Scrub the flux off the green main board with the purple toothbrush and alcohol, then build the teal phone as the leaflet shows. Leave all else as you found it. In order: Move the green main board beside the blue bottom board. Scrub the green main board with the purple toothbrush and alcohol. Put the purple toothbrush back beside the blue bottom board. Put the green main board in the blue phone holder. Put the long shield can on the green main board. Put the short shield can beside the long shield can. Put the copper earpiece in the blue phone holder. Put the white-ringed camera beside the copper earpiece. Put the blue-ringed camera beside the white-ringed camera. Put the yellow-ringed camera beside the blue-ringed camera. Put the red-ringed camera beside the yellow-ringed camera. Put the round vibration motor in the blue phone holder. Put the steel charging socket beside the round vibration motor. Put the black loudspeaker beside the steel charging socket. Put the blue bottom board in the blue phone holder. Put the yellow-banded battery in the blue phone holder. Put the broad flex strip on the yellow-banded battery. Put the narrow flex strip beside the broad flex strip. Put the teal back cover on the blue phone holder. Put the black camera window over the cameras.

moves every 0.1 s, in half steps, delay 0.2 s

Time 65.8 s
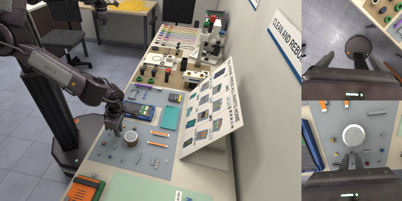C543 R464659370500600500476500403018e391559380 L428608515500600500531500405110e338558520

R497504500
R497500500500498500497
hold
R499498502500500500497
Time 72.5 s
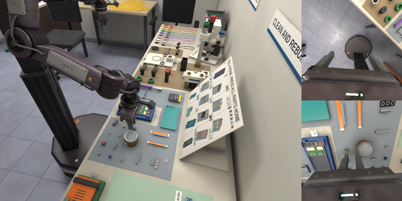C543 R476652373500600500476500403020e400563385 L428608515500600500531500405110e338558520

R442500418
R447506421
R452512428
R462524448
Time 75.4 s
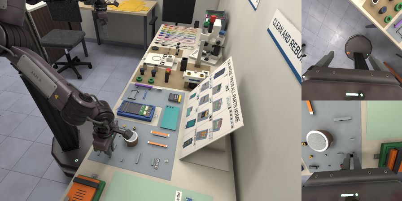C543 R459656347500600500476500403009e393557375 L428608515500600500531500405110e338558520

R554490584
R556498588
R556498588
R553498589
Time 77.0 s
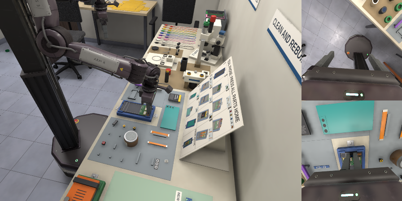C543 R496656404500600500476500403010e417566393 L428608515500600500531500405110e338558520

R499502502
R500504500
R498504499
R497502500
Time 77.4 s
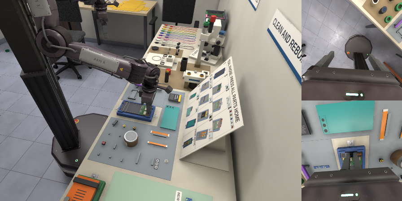C543 R496657405500600500476500403010e417566393 L428608515500600500531500405110e338558520

hold
hold
R499498502500502500510
R499498502500502500505
hold
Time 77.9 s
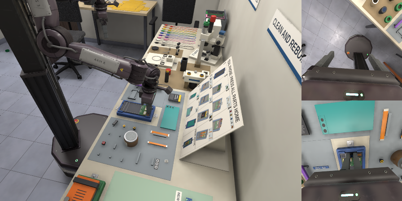C543 R496657404500600500476500403010e417566393 L428608515500600500531500405110e338558520

hold
hold
hold
hold
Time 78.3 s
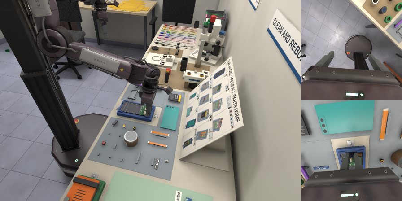C543 R496657404500600500475500403015e417566393 L428608515500600500531500405110e338558520

R498494499
R498488499
hold
hold
R497500500
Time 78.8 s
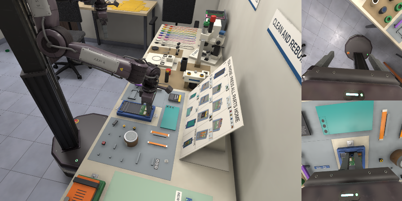C543 R496656404500600500475500403015e417566393 L428608515500600500531500405110e338558520

R497498500498500499486
R497498500
hold
hold
hold
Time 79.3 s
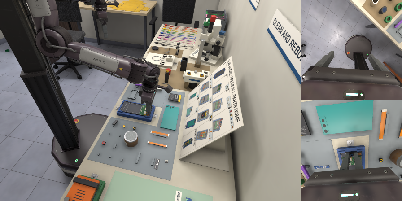C543 R496656404500600500475500403015e417566393 L428608515500600500531500405110e338558520

hold
R499500502
R499504502
R498508499
R498510499
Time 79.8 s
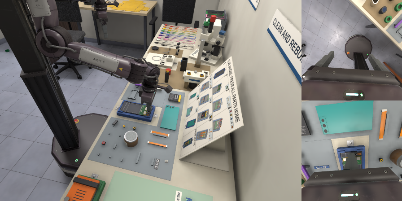C543 R496656405500600500475500403000e417566393 L428608515500600500531500405110e338558520

R497510500
R497514500
hold
R498512499502500501500
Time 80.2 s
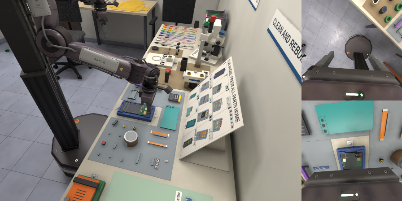C543 R496657404501600499475500403000e417566393 L428608515500600500531500405110e338558520

hold
hold
R495492494500500500522
R488476483
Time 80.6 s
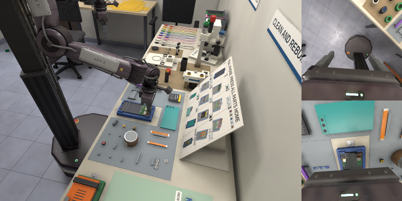C543 R496657405500600500475500403000e418566393 L428608515500600500531500405110e338558520

R469476456
R447490428
R438498417
R443504420
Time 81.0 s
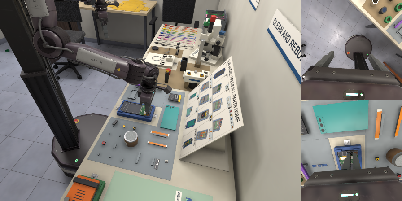C543 R493654400500600500475500403013e413566392 L429608515500600500531500405110e338558520

R456514439500502500500
R471522460e487490475
R484516478
hold
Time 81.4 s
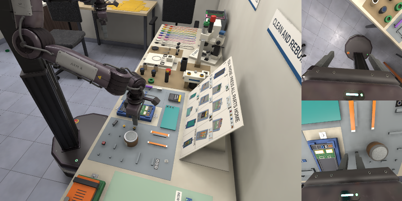C543 R481656383500600500475500403022e404564386 L428608515500600500531500405110e338558520

hold
hold
R498508503500498500500
R499518502500498500497
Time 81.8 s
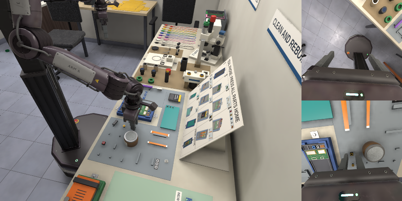C543 R480658381500600500475500403022e403563384 L428608515500600500531500405110e338558520

R499516502
R499508502
R499502502
R497500500500500500497
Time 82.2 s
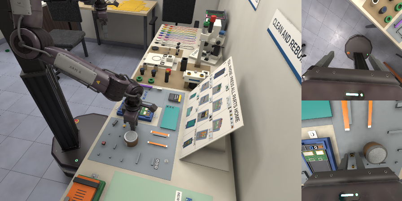C543 R480661381500600500475500403022e405563384 L428608515500600500531500405110e338558520

hold
R497498500498500499497
R499498502
R499498502500500500497
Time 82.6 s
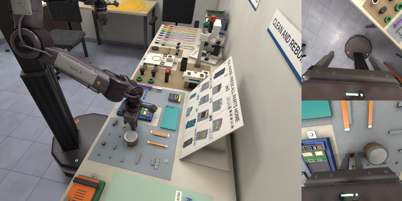C543 R480661381500600500475500403016e405563384 L428608515500600500531500405110e338558520

hold
hold
hold
R505480514
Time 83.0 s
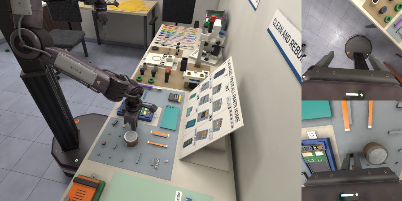C543 R480661381500600500475500403011e405563384 L428608515500600500531500405110e338558520

R515464529
R533466556
R547478579
R556482591
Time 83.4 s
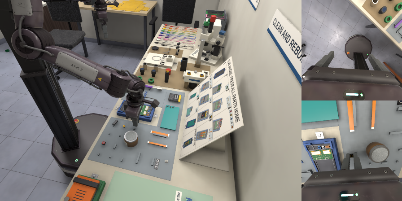C543 R482657385500600500475500403011e405564385 L428608515500600500531500405110e338558520

R554486587
R540500569
R524514544
R511512519
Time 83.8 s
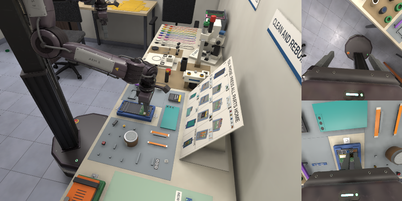C543 R494654404500600500475500403011e413566392 L429608515500600500531500405110e338559520

R502504504
hold
hold
R499500502
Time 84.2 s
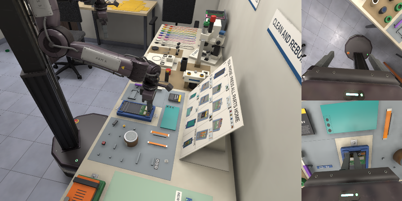C543 R497656408500600500475500403011e418566394 L428608515500600500531500405110e338558521

R499504502
R499504502
R497504500
hold
hold
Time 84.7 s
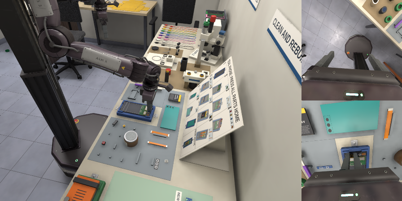C543 R497657408500600500475500403011e418566394 L428608515500600500531500405110e338558520

hold
R497498500500500500505
hold
hold
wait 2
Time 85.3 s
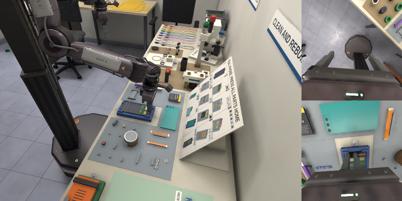C543 R497657408500600500475500403011e418566394 L428608515500600500531500405110e338558520

hold
R499496502
R499490502
R498488499
R498494499
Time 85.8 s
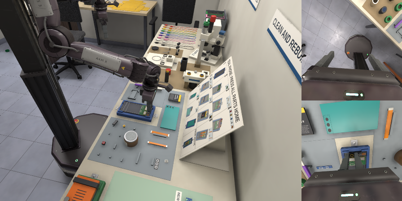C543 R497657408500600500475500403016e418566394 L428608515500600500531500405110e338558520

hold
R499500502501500498484
hold
hold
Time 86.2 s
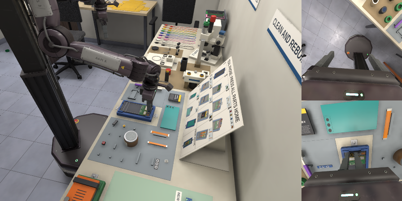C543 R497656408500600500475500403016e418566394 L428608515500600500531500405110e338558520

hold
hold
hold
hold
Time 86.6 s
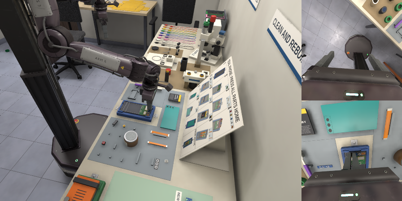C543 R497656408500600500475500403000e417566394 L428608515500600500531500405110e338558520

R500502500
R500506500
R497508500
R497510500
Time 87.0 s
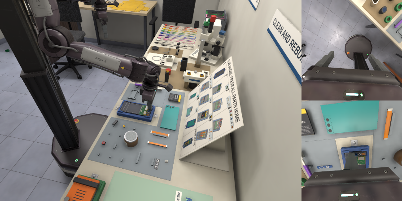C543 R497657408500600500475500403000e418566394 L428608515500600500531500405110e338558520

R497512500
R497512500
hold
hold
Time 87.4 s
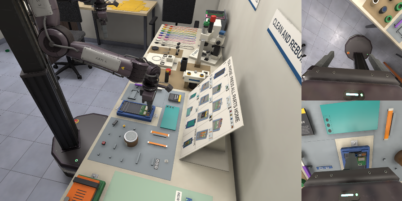C543 R497657408501600500475500403000e419566394 L428608515500600500531500405110e338558520

R489492494500494500523
R479474484500484500500
R457474457500460500500
R432488435500438500500
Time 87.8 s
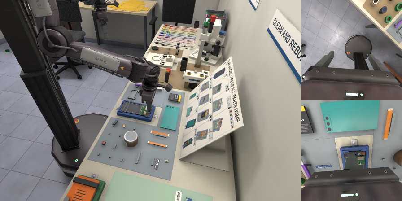C543 R496656407500600500479500402000e418566394 L429608515500600500531500405110e338559520

R417498424500428500500
R419500422500426500500
R420502423500426500500
R422502425500428500500
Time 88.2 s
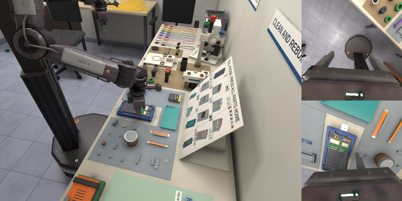C543 R482654393500600500525500403023e407563382 L428608515500600500531500405110e338558520

R422502425500428500500
R420500423500426500500
R421500426500428500500
R424502431500432500500
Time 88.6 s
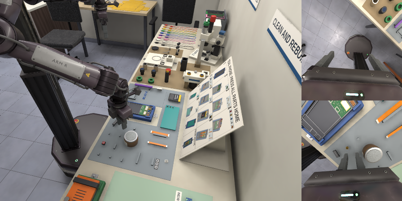C543 R465654376501600500573500431023e399550364 L428608515500600500531500405110e338559520

R440512446500446500500
R461520462500462500500
R480514480497482500500
R492504494497494500500
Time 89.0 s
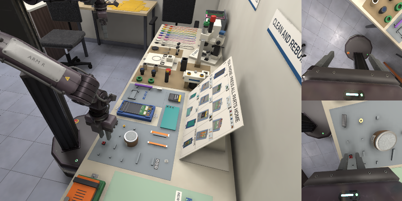C543 R450656362500600501596500470023e395536351 L428608515500600500531500405110e338558520

R498500503500500500500
R499498502
hold
R497500500
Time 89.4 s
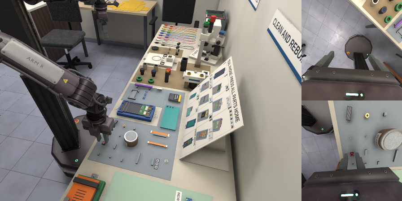C543 R449658361500600500597500476023e395535350 L428608515500600500531500405110e338558520

R499510502
R499518502500500500497
R499516502
R499508502
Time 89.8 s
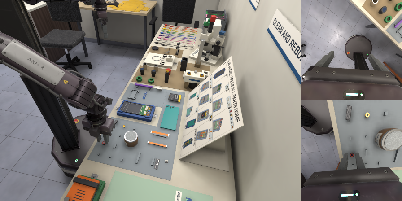C543 R449659360500600500597500475023e395536351 L428608515500600500531500405110e338558520

hold
R499500502500500500496
R499498502500500500497
R499498502
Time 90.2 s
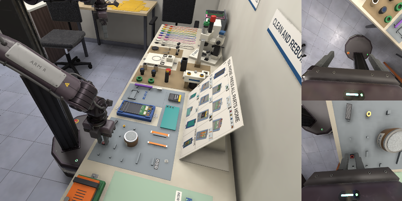C543 R449661361500600500597500475019e396537352 L428608515500600500531500405110e338558520

R500498500500500500497
hold
R499498502498500499497
hold
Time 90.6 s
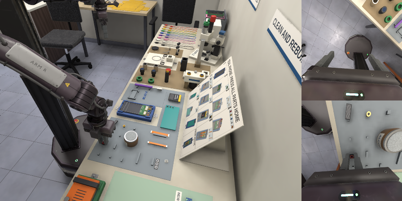C543 R449661361500600500597500475014e396537352 L428608515500600500531500405110e338558520

R496500502500500500500
hold
hold
R510482513
R525468530
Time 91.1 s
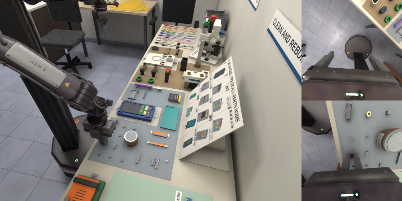C543 R449661361500600500597500475013e396537352 L428608515500600500531500405110e338558520

R548472552
R566484571
R578490583
R578492583
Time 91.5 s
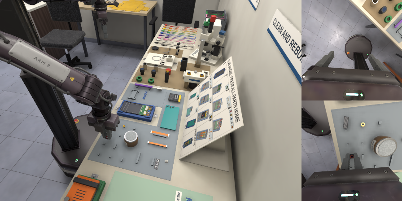C543 R455657367500600500597500475013e398538352 L428608515500600500531500405110e338558520

R577490584
R575490583
R575490583
R575490583
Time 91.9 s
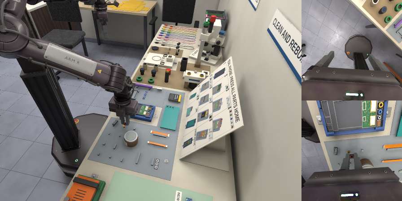C543 R472655385500600500597500475013e409548360 L428608515500600500531500405110e338558520

R575490580
R570492577
R555506560
R535518540
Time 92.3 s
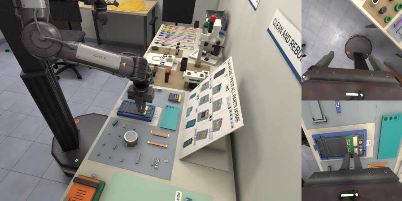C543 R489653402500600500597500475013e423556373 L428608515500600500531500405110e338558520

R514514518
R502504504
hold
hold
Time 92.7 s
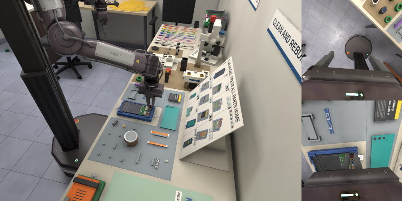C543 R498656412500600500597500475013e432558381 L428608515500600500531500405110e338558521

R499502502
R498504503
R498504503
R497502500
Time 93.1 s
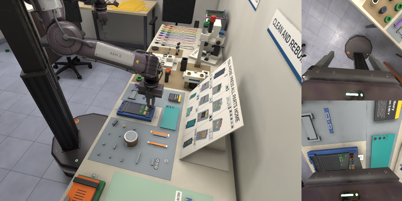C543 R498656412500600500597500475013e432558381 L428608515500600500531500405110e338558520

R497500500
R497500500
hold
hold
R499498502500500500505
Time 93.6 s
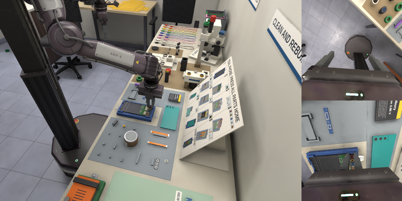C543 R498657412500600500597500475013e432559381 L428608515500600500531500405110e338558520

hold
hold
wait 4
R497492500
R497486500
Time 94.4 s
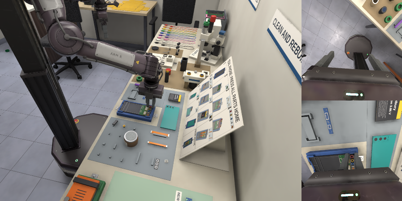C543 R498657412500600500597500475018e432559381 L428608515500600500531500405110e338558520

hold
R498496499
hold
R498500499500500500482
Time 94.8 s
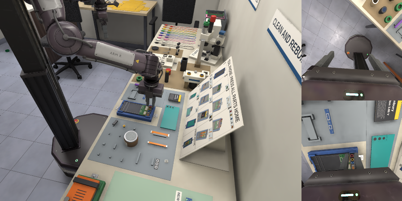C543 R498656412500600500597500475018e431558381 L428608515500600500531500405110e338558520

hold
hold
hold
hold
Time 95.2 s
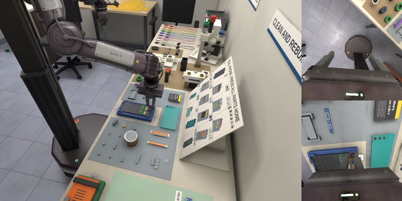C543 R498656412500600500597500475018e432558381 L428608515500600500531500405110e338558520

hold
hold
R497502500
R497508500
R499512502
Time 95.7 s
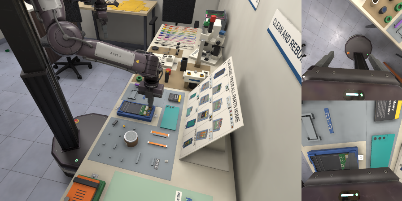C543 R498656412500600500597500475000e432558381 L428608515500600500531500405110e338558520

R499510502
R499514502
hold
hold
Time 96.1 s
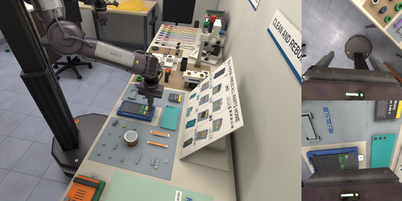C543 R498657412500600500597500475000e432558381 L428608515500600500531500405110e338558520

hold
R492492497500500500520
R483474487
R458476463501500498500e451494462
